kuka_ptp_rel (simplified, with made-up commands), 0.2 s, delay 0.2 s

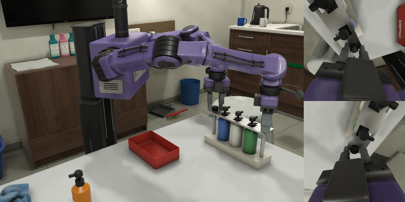R joints 112 25 45 52 101 92 -6, 656 -291 155, 0 0 -100, 12 99 0, 35. L joints 103 -11 77 62 -41 -99 23, 482 -141 157, 0 -1 -100, -98 -22 1, 34. Torso joints 625. Base. Camera 496 -1215 594, -24 90 -36, 97 24 -3

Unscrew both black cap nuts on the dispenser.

R: PTP_REL {A1 0.65, A2 -0.55, A3 -1.66, A4 0.17, A5 1.85, A6 -0.73, A7 23.81}
L: PTP_REL {A1 -3.02, A2 0.37, A3 4.19, A4 0.18, A5 -3.11, A6 -3.62, A7 -21.22}
